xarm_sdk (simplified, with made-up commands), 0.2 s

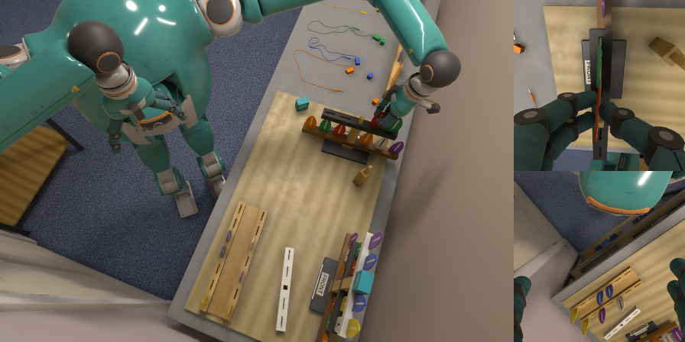R 263 -16 380, 0 0 -100, -19 98 0, 126, tips 0 -75 146, 12 74 147, -12 74 147. L 375 541 214, -17 -9 -98, 68 -73 -5, 0, tips 0 8 146, 12 -10 147, -12 -9 147. Base. Camera 664 57 985, -34 15 -93, 41 91 -1
right.set_servo_cartesian([263.0, -15.5, 380.4, 180.0, -0.1, -169.0])
right.set_gripper_position(850)
right.move_thumb(0.0, -74.9, 145.6)
right.move_index(11.5, 73.6, 146.7)
right.move_middle(-11.5, 73.6, 146.7)
left.set_servo_cartesian([375.1, 540.8, 214.4, -177.0, 10.5, 43.8])
left.set_gripper_position(2)
left.move_thumb(0.0, 7.9, 146.0)
left.move_index(11.5, -9.8, 146.8)
left.move_middle(-11.5, -9.2, 147.4)
base.move(0.0, 0.0, 0.0)

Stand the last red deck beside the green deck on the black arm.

left.set_servo_cartesian([375.4, 540.1, 235.2, -177.0, 10.5, 43.8])
left.set_gripper_position(60)
left.move_thumb(0.0, 13.9, 145.9)
left.move_index(11.5, -15.8, 146.8)
left.move_middle(-11.5, -14.7, 147.4)
